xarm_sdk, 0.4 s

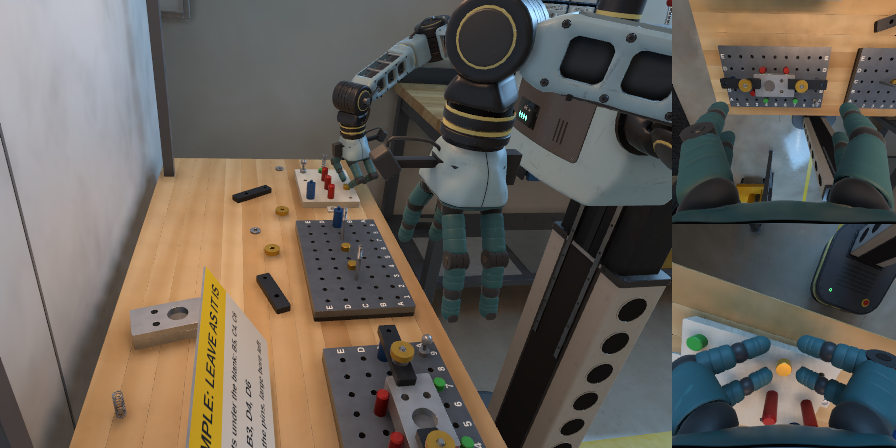R 325 -358 23, -14 -4 -99, -32 95 0, 22, tips 19 -19 109, 19 19 109, -19 19 109, -19 -20 109. L 402 300 251, 0 0 -100, 0 -100 0, 112, tips 19 66 131, 19 -66 131, -19 -66 131, -19 66 131. Base. Camera 605 666 516, -20 -84 -50, -98 18 9
right.set_servo_cartesian([325.1, -357.6, 23.4, 179.9, -8.2, -161.2])
right.set_gripper_position(171)
right.move_thumb(18.6, -19.3, 108.8)
right.move_index(18.6, 19.3, 109.3)
right.move_middle(-18.6, 19.5, 109.1)
right.move_ring(-18.6, -19.5, 108.9)
left.set_servo_cartesian([401.6, 299.8, 251.0, 180.0, 0.1, 0.1])
left.set_gripper_position(850)
left.move_thumb(18.6, 66.1, 131.0)
left.move_index(18.6, -66.1, 131.0)
left.move_middle(-18.6, -66.1, 131.0)
left.move_ring(-18.6, 66.1, 131.0)
base.move(0.0, 0.0, 0.0)

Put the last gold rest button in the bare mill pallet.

right.set_servo_cartesian([325.3, -357.9, 17.9, 179.9, -8.1, -161.2])
right.set_gripper_position(156)
right.move_thumb(18.6, -16.8, 108.8)
right.move_index(18.6, 16.9, 109.2)
right.move_middle(-18.6, 17.0, 109.1)
right.move_ring(-18.6, -17.0, 108.8)
left.set_servo_cartesian([401.5, 299.6, 251.0, 180.0, 0.1, 0.1])
